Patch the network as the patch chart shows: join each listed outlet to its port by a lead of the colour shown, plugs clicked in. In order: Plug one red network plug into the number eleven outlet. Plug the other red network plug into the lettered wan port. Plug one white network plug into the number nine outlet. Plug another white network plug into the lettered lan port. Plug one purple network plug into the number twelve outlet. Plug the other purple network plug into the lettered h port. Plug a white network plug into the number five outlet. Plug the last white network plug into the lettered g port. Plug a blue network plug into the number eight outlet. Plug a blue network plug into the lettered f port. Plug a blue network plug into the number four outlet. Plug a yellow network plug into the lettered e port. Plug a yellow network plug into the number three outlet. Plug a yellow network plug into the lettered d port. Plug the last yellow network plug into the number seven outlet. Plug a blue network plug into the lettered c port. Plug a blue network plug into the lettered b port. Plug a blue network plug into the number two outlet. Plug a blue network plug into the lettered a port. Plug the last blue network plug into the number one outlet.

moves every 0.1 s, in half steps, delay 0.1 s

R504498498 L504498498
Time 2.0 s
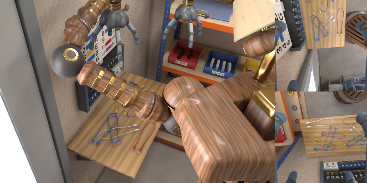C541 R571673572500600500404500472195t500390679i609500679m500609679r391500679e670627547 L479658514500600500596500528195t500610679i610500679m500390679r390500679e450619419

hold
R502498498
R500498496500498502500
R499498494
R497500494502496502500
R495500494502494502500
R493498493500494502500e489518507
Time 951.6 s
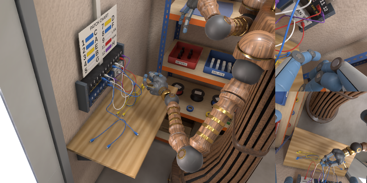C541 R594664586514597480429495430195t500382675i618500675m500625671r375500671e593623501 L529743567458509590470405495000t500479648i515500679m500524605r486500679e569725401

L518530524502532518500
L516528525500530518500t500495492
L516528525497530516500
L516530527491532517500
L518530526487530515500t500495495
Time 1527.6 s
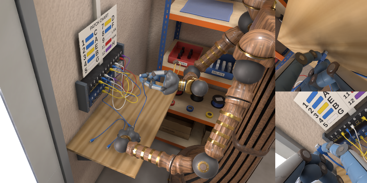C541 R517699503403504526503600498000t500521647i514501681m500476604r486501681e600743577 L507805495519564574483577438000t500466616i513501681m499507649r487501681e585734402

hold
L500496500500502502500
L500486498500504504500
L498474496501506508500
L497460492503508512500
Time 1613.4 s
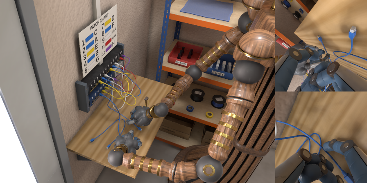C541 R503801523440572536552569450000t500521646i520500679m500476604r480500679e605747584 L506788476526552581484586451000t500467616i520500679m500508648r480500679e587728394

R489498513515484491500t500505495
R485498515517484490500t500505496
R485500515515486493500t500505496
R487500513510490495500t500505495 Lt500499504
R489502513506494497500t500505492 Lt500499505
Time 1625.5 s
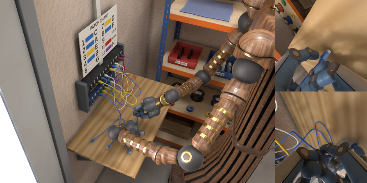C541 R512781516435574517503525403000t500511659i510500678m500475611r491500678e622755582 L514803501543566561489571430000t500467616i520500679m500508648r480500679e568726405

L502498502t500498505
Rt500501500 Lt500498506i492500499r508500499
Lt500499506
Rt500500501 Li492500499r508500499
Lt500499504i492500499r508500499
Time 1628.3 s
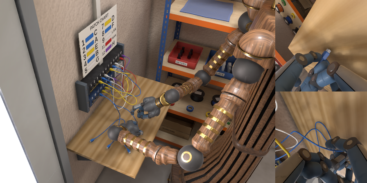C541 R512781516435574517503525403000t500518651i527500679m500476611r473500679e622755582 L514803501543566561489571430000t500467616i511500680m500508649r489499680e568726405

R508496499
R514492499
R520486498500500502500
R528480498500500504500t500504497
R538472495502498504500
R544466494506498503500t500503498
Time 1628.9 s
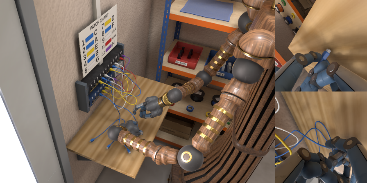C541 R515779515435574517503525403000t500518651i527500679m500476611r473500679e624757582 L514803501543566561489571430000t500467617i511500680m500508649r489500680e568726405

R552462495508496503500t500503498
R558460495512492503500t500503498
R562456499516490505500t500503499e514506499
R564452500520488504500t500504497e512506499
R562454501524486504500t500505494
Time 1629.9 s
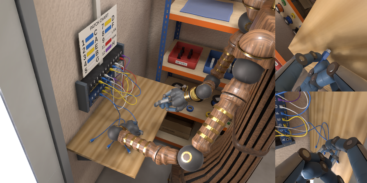C541 R546756514426562524521556420000t500518651i527500679m500476611r473500679e640762579 L514803501543566561489571430000t500467617i511500680m500508649r489500680e568726405

R529482505518490502500t500503497e529506491
R520488504512494503500e525504490
Rt500503498e513502493
hold
Rt500503498
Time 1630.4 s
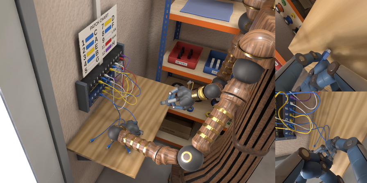C541 R552752515422558526527568431000t500518652i527500679m500476610r473500679e650764576 L514803501543566561489571430000t500467616i511500680m500508649r489499680e568726405

R504498504500500500500t500504497
R504498502t500505495
Rt500505494
L502498500502500500500
L502496498504500500500
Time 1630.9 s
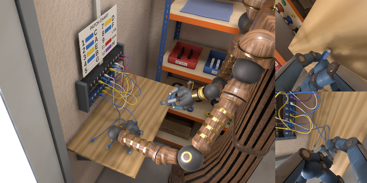C541 R552751515422557526527568432000t500518652i527500679m500476611r473500679e650763576 L514803501543566561489571430000t500467616i511500680m500508649r489499680e568726405

L500492498508496499500
L498486496512494501500
Rt500503497 L497482492516492503500
L495474490522490504500
Rt500503498 L493466489525490506500
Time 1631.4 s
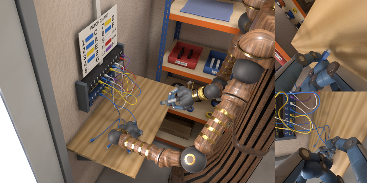C541 R552752515422557526527568432000t500518652i527500679m500476610r473500679e650763576 L513801501541562567491576436000t500467616i511500680m500508649r489499680e573729404

Rt500503498 L489456489525492510500
Rt500503499 L487448491524496516500
Rt500504498 L483442493520500522500e526512498
Rt500505494 L481440494518504526500
L480440496517506531500
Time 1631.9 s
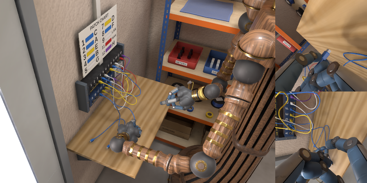C541 R552752515422557526527568432000t500516655i527500679m500476611r473500679e650763576 L509787498529548583484588455000t500467616i511500680m500508649r489500680e583733401

L478442498513506533500
Rt500504495 L478450504511504533500
L476456504513504535500
L476464506513504535500
L475468508511504535500
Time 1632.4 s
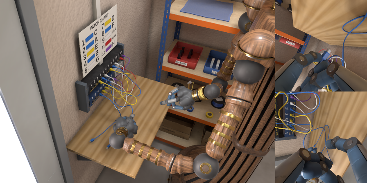C541 R552752515422557526527568432000t500518651i527500679m500476610r473500679e650763576 L501773498519545587454583468000t500467617i511500680m500508649r489500680e586733400

Rt500503497 L475472510511504535500
Rt500503498 L475474510513502535500
L475476510513502535500
Rt500503498 L475478510511502535500
Rt500503498 L477480512511500535500
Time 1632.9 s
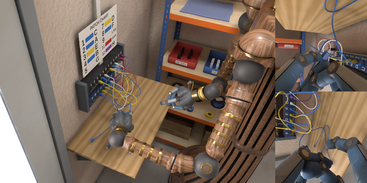C541 R552752515422557526527568432000t500517653i527500679m500475610r473500679e650763576 L493765500508539592428565478000t500467616i511500680m500508649r489499680e587736403

L477482512513498535500e515528529
Rt500505494 L477486512513496535500
Rt500505493 L479490514513494533500
Rt500505493 L479492514513494533500
L477494514513494535500
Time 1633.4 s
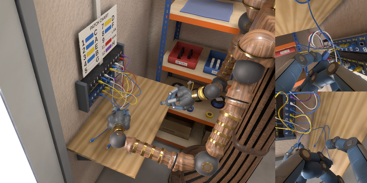C541 R552752515422557526527568432000t500518652i527500679m500476611r473500679e650764576 L485761503495529596410540483000t500467617i511500680m500508649r489499680e590742410

L475494516511492533500
L476494518511492531500
Rt500504497 L472494521513490529500
L470496525510490525500
Rt500503498 L466496527508490521500
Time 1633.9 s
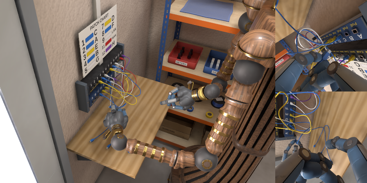C541 R552752515423557526527568432000t500518651i527500679m500476610r473500679e650764576 L477759508482514597403513480000t500467616i511500680m500508649r489499680e592749420

Rt500503498 L464494529508490517500
Rt500503498 L467496531507490513500
Rt500503498 L469498533505490510500
L473500533505492508500
Rt500505494 L479502530503494506500
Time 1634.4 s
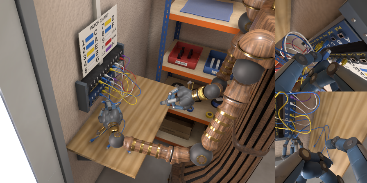C541 R552752515423557526527568432000t500517654i527500679m500476611r473500679e650764576 L467759515473505596404500473000t500467617i511500680m500508649r489499680e588751427

Rt500505493 L486500525
L492500521
L497500514
L499498510
L501498506
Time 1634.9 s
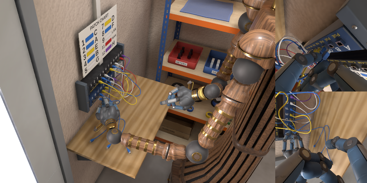C541 R552752515422557526527568432000t500518651i527500679m500476610r473500679e650763576 L462759522470503595405497470000t500467616i511500680m500508649r489499680e584750430

Rt500504497
hold
Rt500503498
Rt500503498
Rt500503498
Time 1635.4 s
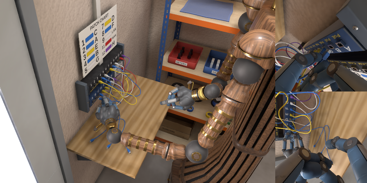C541 R552752515422557526527568432000t500518653i527500679m500476610r473500679e650763576 L462759522470503595405497470000t500467616i511500680m500508649r489499680e584750430

hold
Rt500505494
Rt500505493
hold
L502498502502500500500
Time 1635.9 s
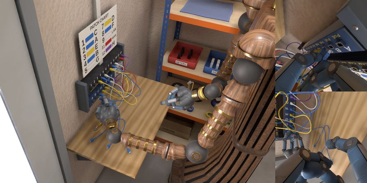C541 R552752515422557526527568432000t500518652i527500679m500476611r473500679e650763576 L462759522470503595405497470000t500467617i511500680m500508649r489499680e584750430

L502498502506500499500
Rt500504497 L500500502508500499500
L498500504512500497500
Rt500503498 L496500504516500497500
L498500504512498499500
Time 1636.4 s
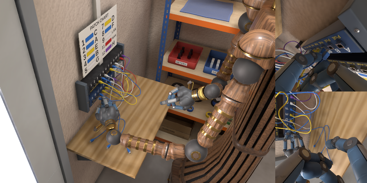C541 R552752515422557526527568432000t500518652i527500679m500476610r473500679e650763576 L461760523470497595405501470000t500467616i511500680m500508649r489499680e584751432

Rt500503498 L500500504506498499500
Rt500503498
hold
Rt500505494
Rt500505493
L502496502500500498500
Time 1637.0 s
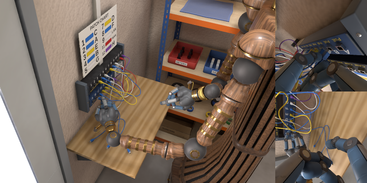C541 R552752515422557526527568432000t500517654i527500679m500476611r473500679e650763576 L460760523469492595405503469000t500467617i511500680m500508649r489499680e583751435

L500494502499502490500
L500492502497504484500
L500492500497502484500
L500494500497502486500
Rt500504497 L500494502497502490500
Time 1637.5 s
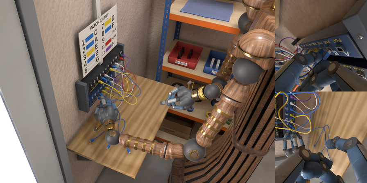C541 R552752515422557526527568432000t500518651i527500679m500476610r473500679e650763576 L460759523470496595405512471000t500467616i511500680m500508649r488499680e582750432

Rt500503498 L500494502497502494500
Rt500503498 L500496502500502498500
Rt500503498 L502496502
Rt500503499 L502496502500500502500
Rt500504498 L502496504500500504500
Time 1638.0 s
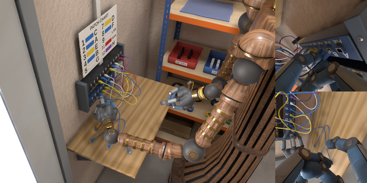C541 R552752515422557526527568432000t500517653i527500679m500475610r473500679e650764576 L459758523472499596405517472000t500467617i511499680m500508649r488498680e580748430

Rt500505494 L505496506501500506500
L505498506501500506500t500499505i496501496r505502496
L502498504500504504500i496502496r505503496
Rt500504495 L500500500502508504500i495502496
L500500498503512506500i490502494r510503494
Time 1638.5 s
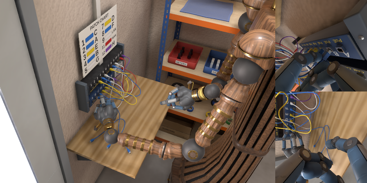C541 R552752515422557526527568432000t500518652i527500679m500476610r473500679e650764576 L460758524472497596405514473000t500467616i511500679m500508649r488500680e579748431

L498500498501512506500t500499504i487501493r514502492
L496500498500512504500t500499503i486500493r516501490
Rt500503497 L498500498500514504500
Rt500503498 L498498498500512504500
L496498498500508504500t500499504i494499497r507499497
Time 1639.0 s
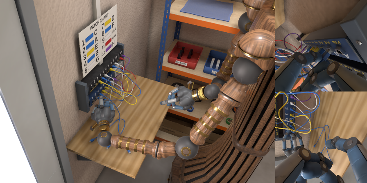C541 R552752515422557526527568432000t500518652i527500679m500476610r473500679e650763576 L459759523485495599402509485000t500467616i511501679m500508649r489500679e570743431

Rt500503498 Lt500499505i491499495r510499495
Rt500503498 L500498500500502502500t500499506i488500494r512501495
L502498502i485502492r514503493
Rt500505494 L502496502500500500500i484504491r515504492
Rt500505493 Lt500499503i484505490r516506490
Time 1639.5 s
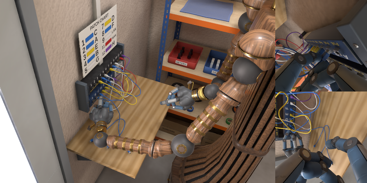C541 R552752515422557526527568432000t500517654i527500679m500476611r473500679e650764576 L458759523489494599401507490000t500467617i511498679m500508649r488498680e566741432

Rt500505493 L502498502500498500500
L504498504500490498500
L507498505498484496500
L507496505498482496500
L507496505500480496500
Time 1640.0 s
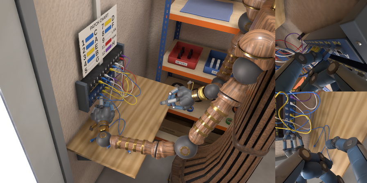C541 R552752515422557526527568432000t500518651i527500679m500476610r473500679e650764576 L459759523483495598402509484000t500467616i511501679m500508648r488501680e571744431

Rt500503497 L507498505500482498500
Rt500503498 L507498505500486500500
hold
Rt500503498
Rt500503498
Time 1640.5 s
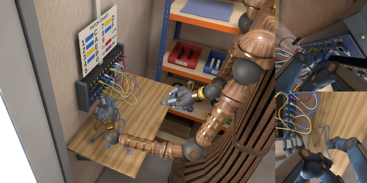C541 R552752515422557526527568432000t500518652i527500679m500475610r473500679e650763576 L460759524471495595405510471000t500467616i510503679m500508648r488502680e582750433

hold
Rt500505495
Rt500505494
Rt500505494 L502498504500498502500
hold
L504498504500500502500
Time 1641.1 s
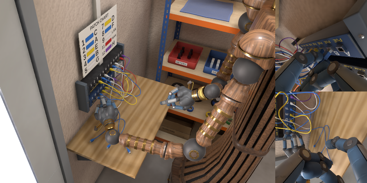C541 R552752515422557526527568432000t500518652i527500679m500476610r473500679e650763576 L460759524470495595405510471000t500467616i510503679m500508648r488502680e582750433

hold
Rt500503497
L502498502
Rt500503498
Rt500503498
Rt500503499
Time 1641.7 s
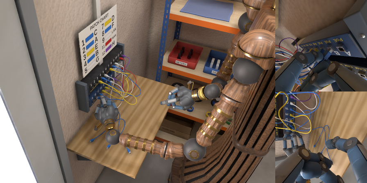C541 R552752515422557526527568432000t500517653i527500679m500475610r473500679e650763576 L460759524470495595405509471000t500467616i510503679m500508648r488503680e582750433

Rt500504497
Rt500505494 L502498500
Rt500505493 L502498498
L504498496500502500500
Rt500504495 L504498496500504500500
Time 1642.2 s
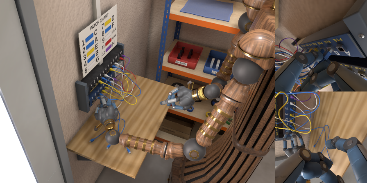C541 R552752515422557526527568432000t500518652i527500679m500476610r473500679e650763576 L460759524470495595405509471000t500467616i510503679m500508648r488503680e582750433

L504498498500504500500
L504498498500504500500
Rt500503497
hold
Rt500503498
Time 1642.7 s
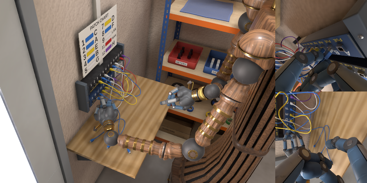C541 R552752515422557526527568432000t500518651i527500679m500476610r473500679e650763576 L460759523473495596404509474000t500467616i510504679m500508648r488504680e580749432

hold
Rt500503498
Rt500503499
Rt500504498 L504498502
Rt500505494 L506498501
L506496503
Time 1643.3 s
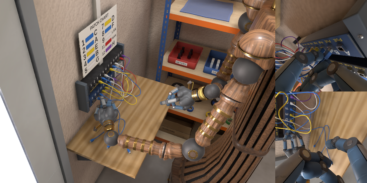C541 R552752515422557526527568432000t500517655i527500679m500476610r473500679e650763576 L460759523473495596404509474000t500467616i510504679m500508648r488504680e580749432

L507496505
Rt500504495 L507498505
hold
hold
Rt500503497
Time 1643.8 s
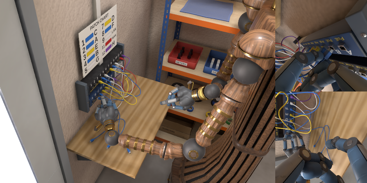C541 R552752515422557526527568432000t500518651i527500679m500476610r473500679e650763576 L461759524473495596404509474000t500467616i510504679m500508648r488504680e581750432

hold
Rt500503498
hold
Rt500503498 L504496502502502500500
L502496502506506495500
Rt500505495 L500496502509508493500
